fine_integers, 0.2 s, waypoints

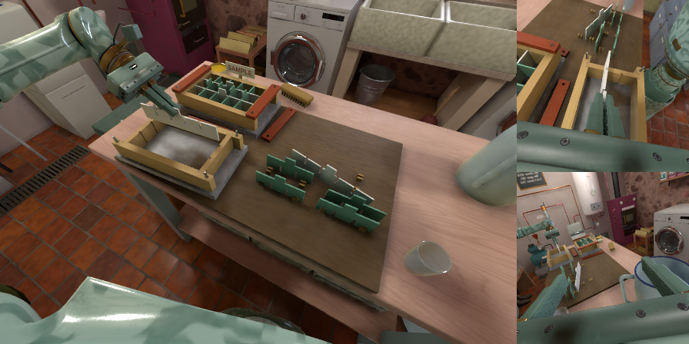R 422 -484 275, 58 80 -13, 81 -59 0, 110. L 508 304 152, -15 -75 -64, -98 19 -1, 2. Base. Camera 155 17 461, 58 13 -81, 22 -97 0
42232,-48396,27499,-17807,-9034,-15545,11000,50839,30361,15213,15054,-18367,7089,244,0,0,0

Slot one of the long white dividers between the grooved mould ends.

42219,-48407,27500,-17805,-9032,-15546,11000,50837,30448,15072,15055,-18376,7075,0,4,0,-4
